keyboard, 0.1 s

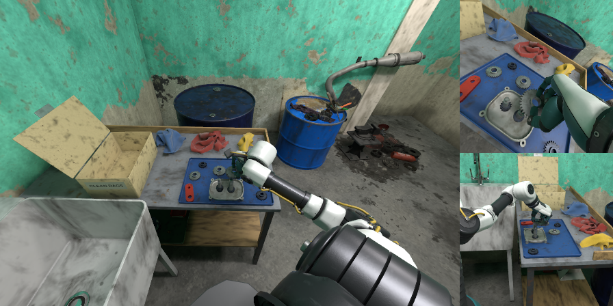R 27 568 512, -26 97 -4, -15 0 99, 13, tips 18 27 107, 19 65 109, 6 45 63, -10 42 56, -22 42 51. Base. Head -39 41. Camera 1473, 1 67 74, 100 -1 0

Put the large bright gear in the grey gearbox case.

> a3 f3 s5 x13
